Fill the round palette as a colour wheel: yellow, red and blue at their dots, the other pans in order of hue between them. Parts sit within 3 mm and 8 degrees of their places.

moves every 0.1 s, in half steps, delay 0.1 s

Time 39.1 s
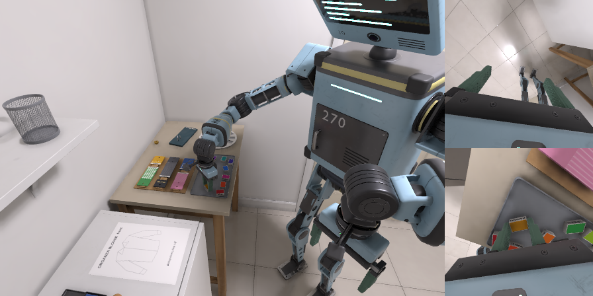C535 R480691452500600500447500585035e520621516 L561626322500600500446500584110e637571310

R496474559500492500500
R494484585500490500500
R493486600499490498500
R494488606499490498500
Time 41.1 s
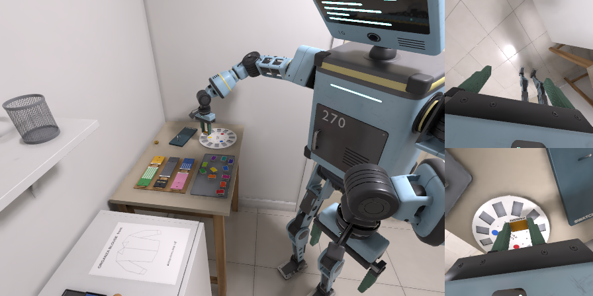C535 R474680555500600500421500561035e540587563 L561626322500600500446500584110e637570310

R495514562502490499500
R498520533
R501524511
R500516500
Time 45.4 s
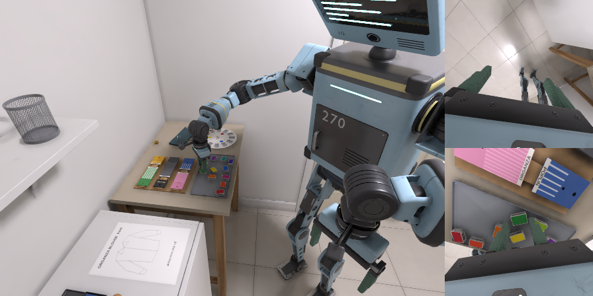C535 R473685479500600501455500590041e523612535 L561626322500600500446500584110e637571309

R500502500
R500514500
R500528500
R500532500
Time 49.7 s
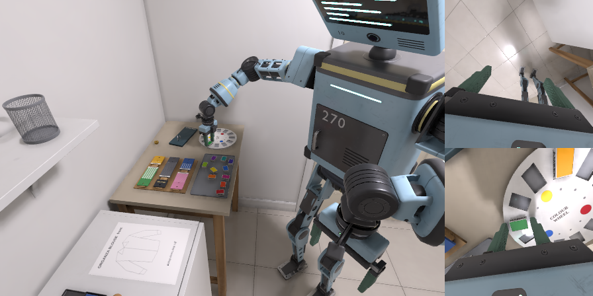C535 R478691541500600500555500583046e539592561 L561626322500600500446500584110e637571309

R500500500
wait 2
R500482500
R500462496500500500504
R498460471500494500500
R495470441500486500500
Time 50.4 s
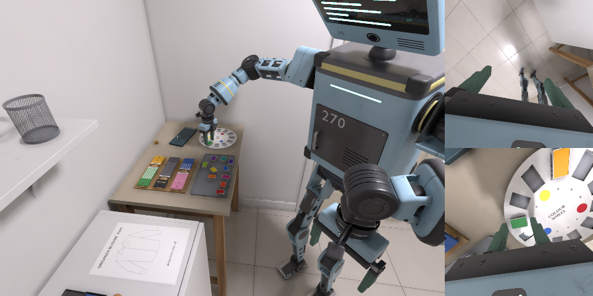C535 R478687541500600500555500583050e539590562 L561626322500600500446500584110e637571309

R492478415500482500500
R492484402500480500500
R493492395500480500500
R493498395500482500500e472546461
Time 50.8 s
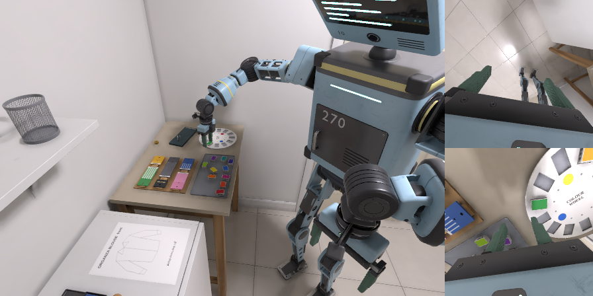C535 R477681524500600500545500589050e537593560 L561626322500600500446500584110e637571309

R493506395500482500500e467546452
R492512397500480500500
R496520413500482500500
R495518437500484500500
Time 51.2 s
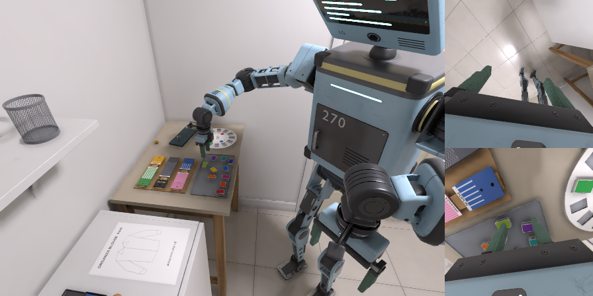C535 R475683501500600500531500595050e530604549 L561626322500600500446500584110e637571310

R498512467500490500500
hold
R500502500
hold
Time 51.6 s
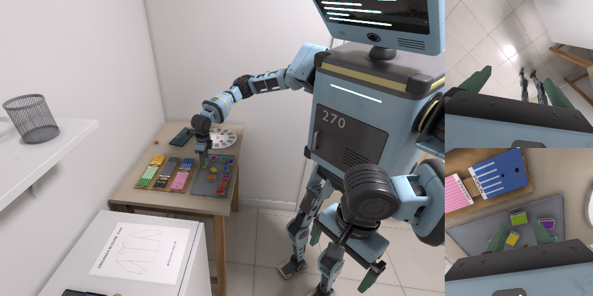C535 R475685492500600500524500597050e527609544 L561626322500600500446500584110e637571310

R500504500
R501514502500498500500
R501526502
R500530500
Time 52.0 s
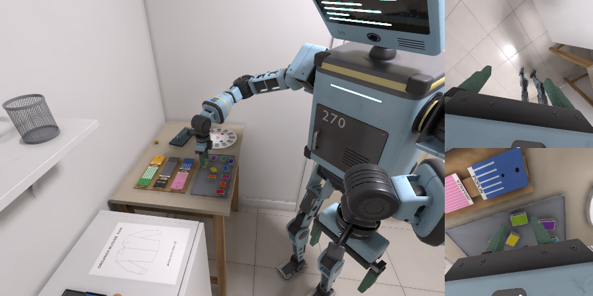C535 R475687492500600500523500597050e527609544 L561626322500600500446500584110e637571310

R499526498500500500483
R500516500
R500506500
hold
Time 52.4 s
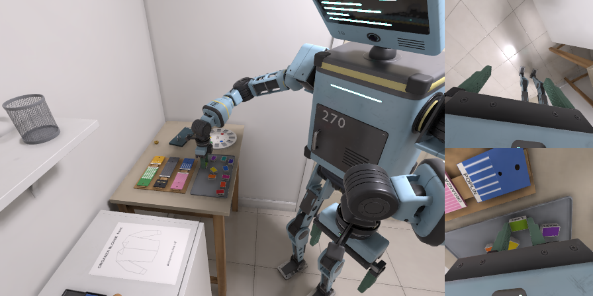C535 R475692492500600500523500597035e527612542 L561626322500600500446500584110e637571310

hold
R500478500
R500454504498504501500
R496452527498516501500
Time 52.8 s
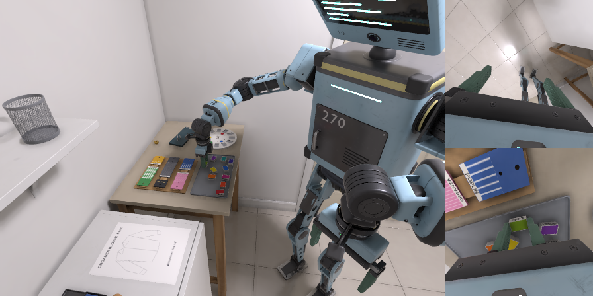C535 R475689492500600500523500597035e527611542 L561626322500600500446500584110e637571309

R496466555500530500500
R496478580500538500500
R494482594500538500500
R493486600500538500500
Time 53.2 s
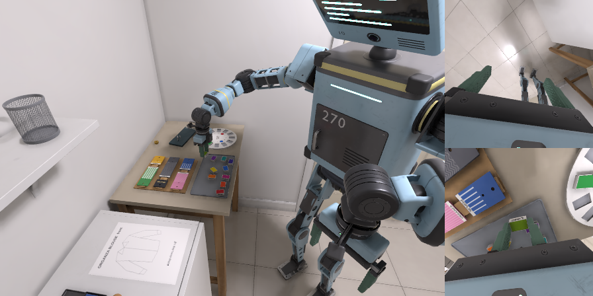C535 R474682506500600500545500589035e530604550 L561626322500600500446500584110e637571310

R493492600500538500500
R493498600500538500500
R493502600502538499500
R495506599502538499500
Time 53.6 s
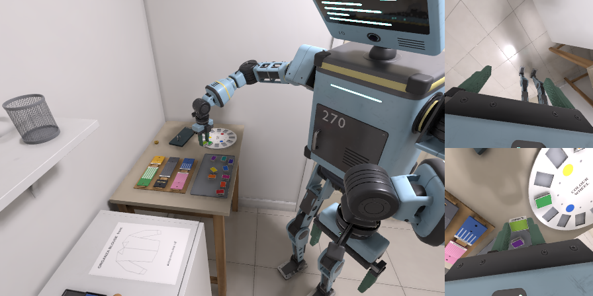C535 R472680528500600500568500573035e535595558 L561626322500600500446500584110e637571310

R494510594500538500500
R495516578500538500500
R496520559500536500500
R499522532500522500500
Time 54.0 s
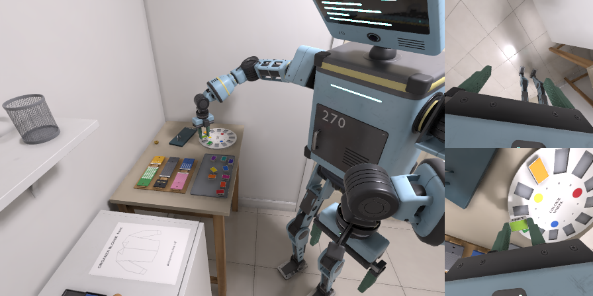C535 R471683546500600500587500550035e538592561 L561626322500600500446500584110e637571310

R499524510
R500516500
hold
hold
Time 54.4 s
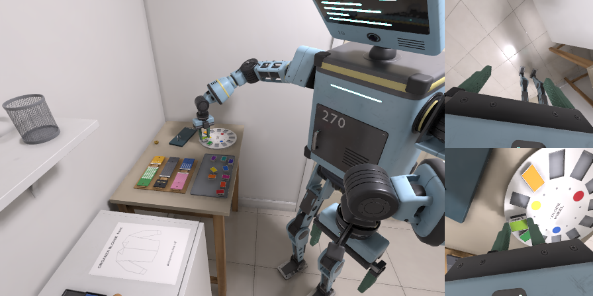C535 R471687549500600500590500545035e538594560 L561626322500600500446500584110e637571310

hold
R500508500500502500500
R500516500
R500518500
R500516500500500500511
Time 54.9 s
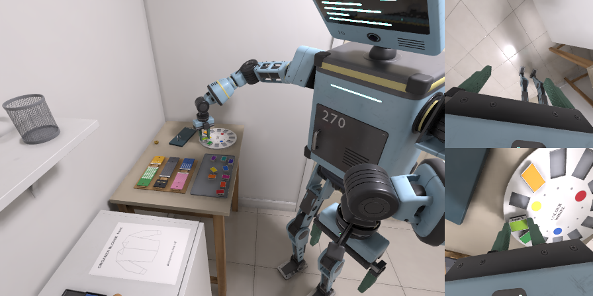C535 R471689549500600500590500544035e537595560 L561626322500600500446500584110e637571310

R500512500
R500506500
hold
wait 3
R500480500
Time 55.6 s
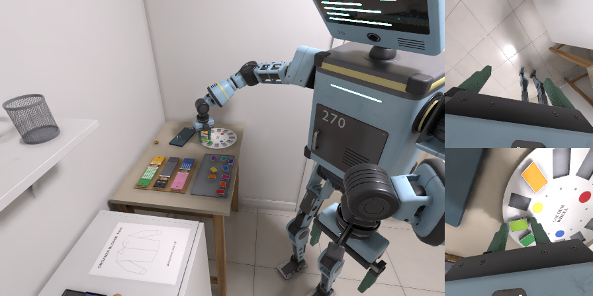C535 R471691549500600500590500544046e537597559 L561626322500600500446500584110e637571310

R502464495500500500504
R507464471500504500500
R514478442500508500500
R517484418500508500500
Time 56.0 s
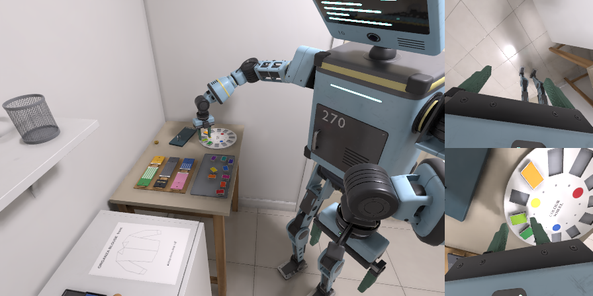C535 R472685546500600500590500543046e538593561 L561626322500600500446500584110e637570310

R520486403500508500500
R523488396500510500500
R525492395500510500500
R524494394500510500500e480524477
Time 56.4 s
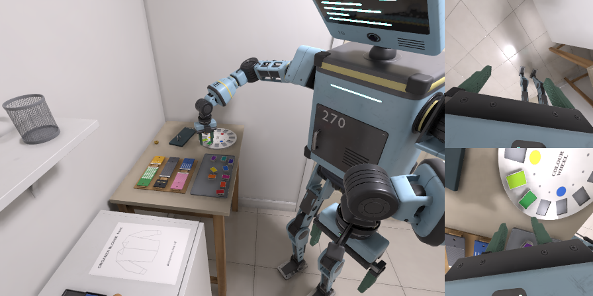C535 R476682527500600500593500536050e537594560 L561626322500600500446500584110e637571310

R523496396500508500500
R522496394500508500500
R525500395499510498500
R523498396499510498500
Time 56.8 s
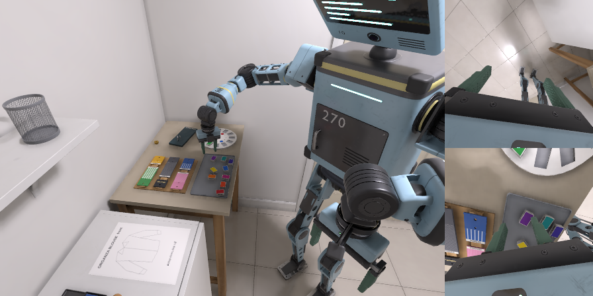C535 R481681503500600500595500530050e533600554 L561626322500600500446500584110e637570310

R523500396500508500500
R523502396500508500500
R524504394500510500500
R525506395500510500500
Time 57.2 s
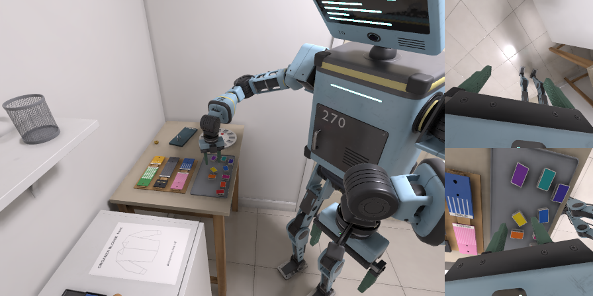C535 R486681480500600500597500523050e528610543 L561626322500600500446500584110e637570310

R525506395500508500500e479538427
R523508396500508500500e480534422
R521510400500510500500e484534420
R518514417500510500500e492530431
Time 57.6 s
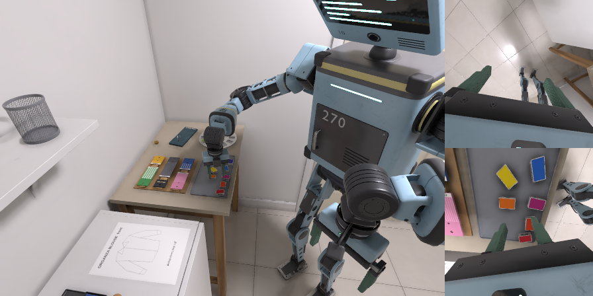C535 R491683457500600500599500517050e523619527 L561626322500600500446500584110e637570310

R514514438500508500500e496522447
R507506467498504501500
R504504491
hold
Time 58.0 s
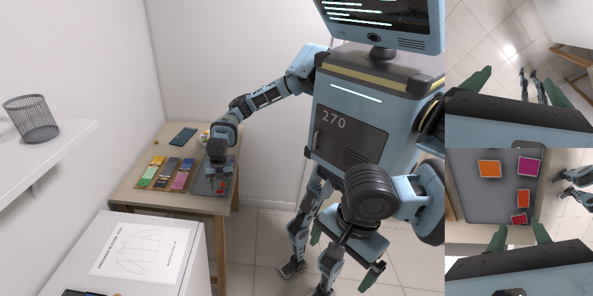C535 R494685444500600500599500511050e522624515 L561626322500600500446500584110e637570310

R500500500
R500502500
R500516500
R500530500
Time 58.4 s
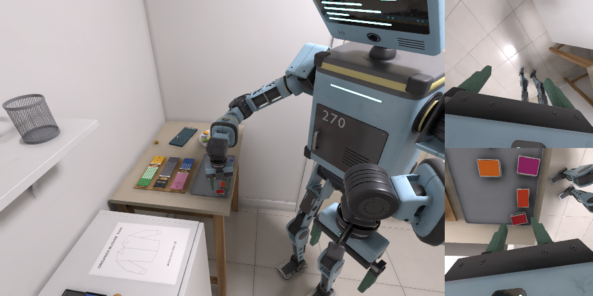C535 R494685444500600500599500511050e522624515 L561626322500600500446500584110e637571310

R500532500
R500526500500500500483
R500516500
hold
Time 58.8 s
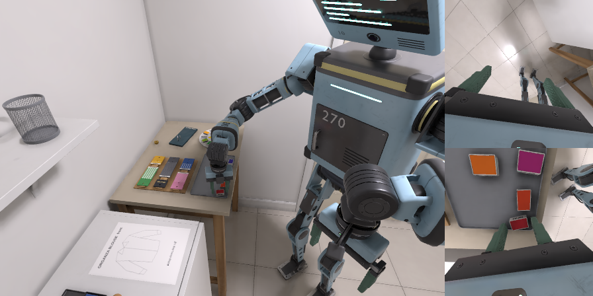C535 R494691443500600500599500511045e523627514 L561626322500600500446500584110e637571310

R500502500
hold
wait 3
R500476500
R500454504
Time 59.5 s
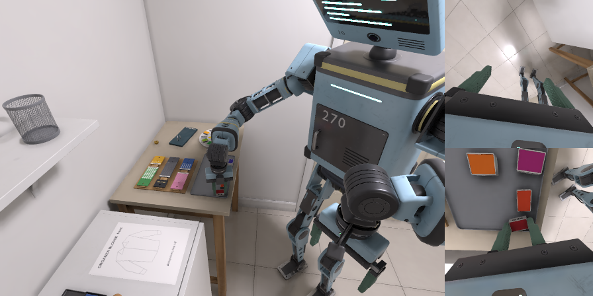C535 R494692444500600500599500511035e523627514 L561626322500600500446500584110e637571310

R500456530500492500500
R503474560500484500500
R504486587500482500500
R505488602500482500500e516456592
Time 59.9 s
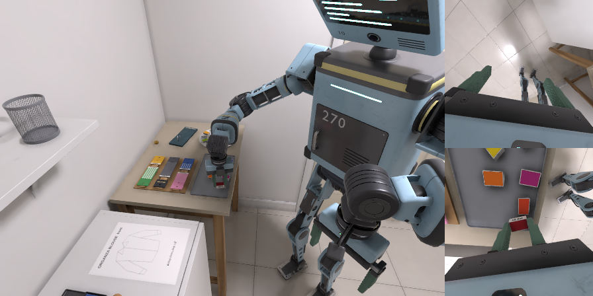C535 R495684450500600500599500517035e523623521 L561626322500600500446500584110e637571310

R505490609500480500500e520446596
R506492606500480500500
R506494606499482498500
R504492607499482498500
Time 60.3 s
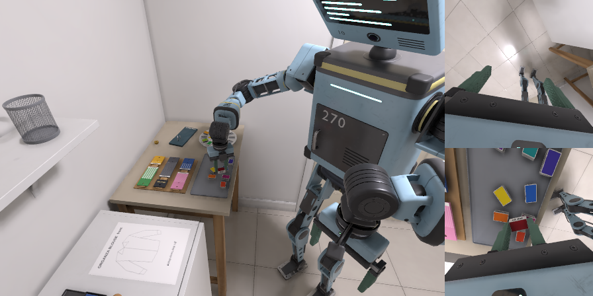C535 R496682473499600500595501531035e527612542 L561626322500600500446500584110e637571310

R505494609502480499500
R507496608502480499500
R506496606500482500500
R504498607500482500500
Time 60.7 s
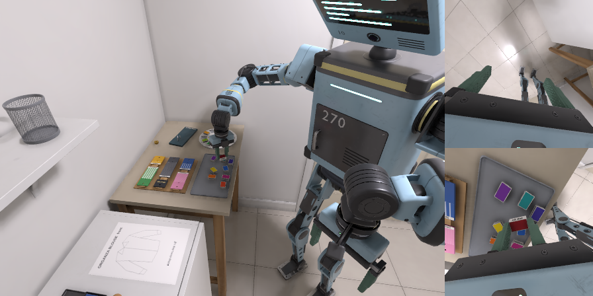C535 R497681496500600500590500545035e535597557 L561626322500600500446500584110e637571310

R507500608500480500500
R507500608500480500500
R504500607500482500500
R506500606501482497500
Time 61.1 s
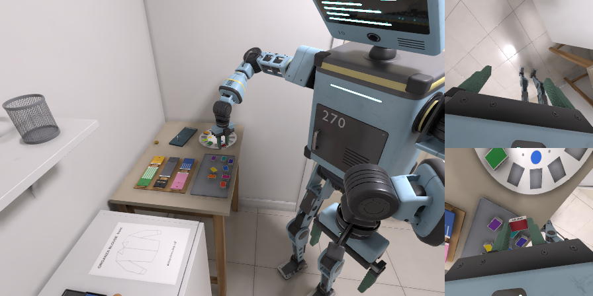C535 R499680520499600500582501557035e542580565 L561626322500600500446500584110e637571310

R505502609501480497500
R505504609500480500500
R507506608500480500500e521474509
R507506608500480500500
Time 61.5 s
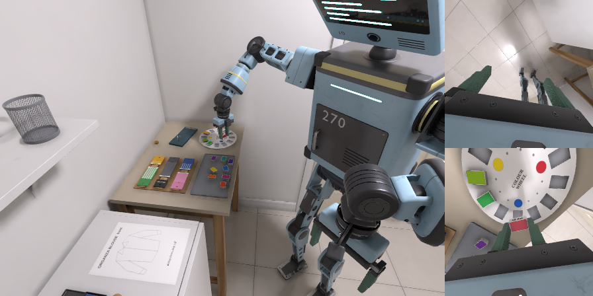C535 R500681544500600500573500568035e546569567 L561626322500600500446500584110e637571310

R505508605500480500500
R506510604500480500500
R504510587500480500500
R503512564500482500500
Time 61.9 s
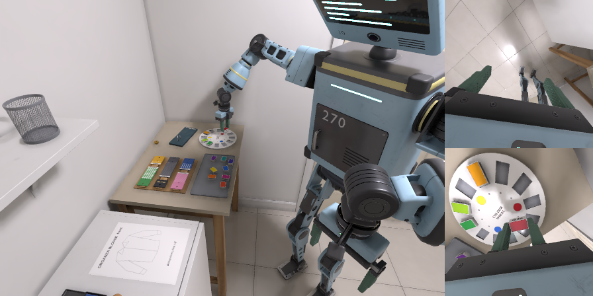C535 R501682567500600500563500578035e549568569 L561626322500600500446500584110e637570310

R502520533500488500500
R500522509
R500516500
hold
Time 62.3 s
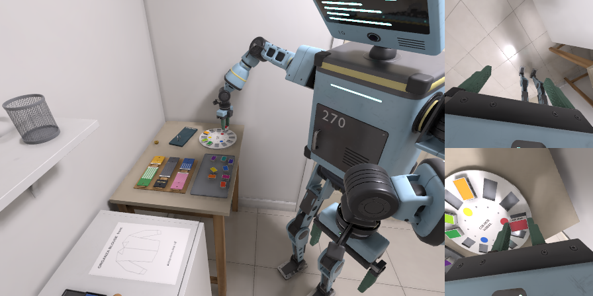C535 R502686576500600500556500583035e549571569 L561626322500600500446500584110e637570310

R500500500
hold
hold
R500508500
R500516500
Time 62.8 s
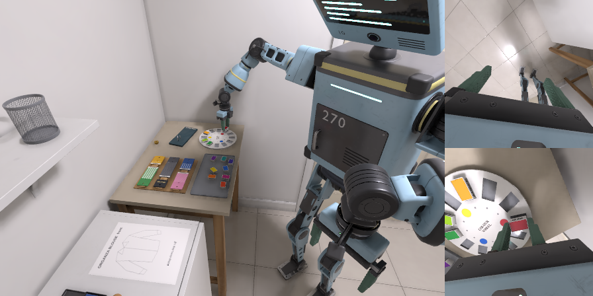C535 R502687576500600500556500583035e549571569 L561626322500600500446500584110e637570310

R500520500
R500518500500500500511
R501510502
R500506500
